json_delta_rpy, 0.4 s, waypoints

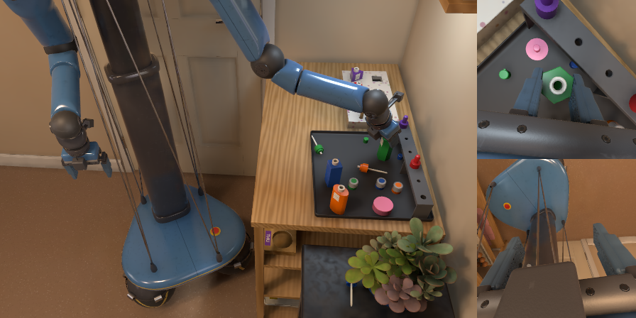R 148 -225 920, -14 2 -99, -35 -94 3, 94. L 413 672 908, -6 50 -87, 99 12 0, 36. Base. Camera 1098 -107 1821, -65 25 -72, 40 91 -5

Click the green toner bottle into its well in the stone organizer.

{"right": {"position": {"x": -0.1, "y": -0.1, "z": 0.0}, "rotation": {"roll": 0.1, "pitch": 0.1, "yaw": 0.1}}, "left": {"position": {"x": -0.9, "y": 0.6, "z": 22.8}, "rotation": {"roll": 0.3, "pitch": 0.0, "yaw": 0.0}, "grip": 0.28}}
